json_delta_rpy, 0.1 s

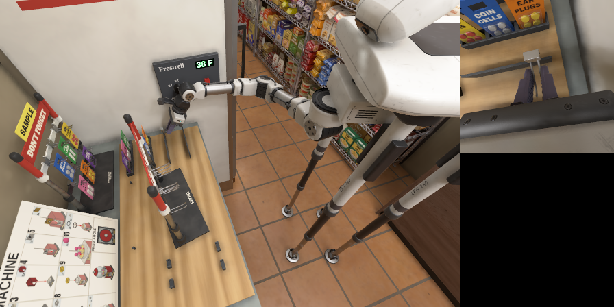R 882 -129 956, 51 21 -83, 38 -93 0, 14. Base. Camera 529 583 1683, 5 -62 -78, -100 -6 -1

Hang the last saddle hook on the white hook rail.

{"arm": {"position": {"x": -6.2, "y": 14.6, "z": 15.2}, "rotation": {"roll": 0.0, "pitch": 0.0, "yaw": 0.4}, "grip": 0.00}}
